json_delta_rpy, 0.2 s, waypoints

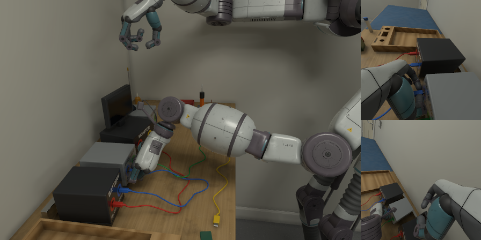R 803 -23 421, -1 0 -100, 97 24 -1, 11, tips 24 36 133, 26 80 135, 9 54 92. L 870 100 45, 50 -35 -79, -18 -94 30, 4, tips 23 -40 132, 28 -73 136, 9 -56 79. Base. Camera 798 870 594, -11 -90 -43, -99 14 -3

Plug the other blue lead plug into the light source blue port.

{"right": {"position": {"x": -0.2, "y": 0.3, "z": 0.1}, "thumb": {"thumb_x": -0.2, "thumb_y": -0.6, "thumb_z": 0.0}, "index": {"index_x": 0.1, "index_y": 0.1, "index_z": -0.6}, "middle": {"middle_x": 0.0, "middle_y": 0.2, "middle_z": -0.3}}, "left": {"position": {"x": 0.0, "y": 0.1, "z": 0.0}, "grip": 0.07, "thumb": {"thumb_x": 0.0, "thumb_y": 3.0, "thumb_z": 0.0}, "index": {"index_x": 0.1, "index_y": -3.0, "index_z": -0.9}, "middle": {"middle_x": 0.0, "middle_y": 0.0, "middle_z": 1.0}}, "base": {"forward": -0.1, "left": 0.0, "turn_left": 0.0}}
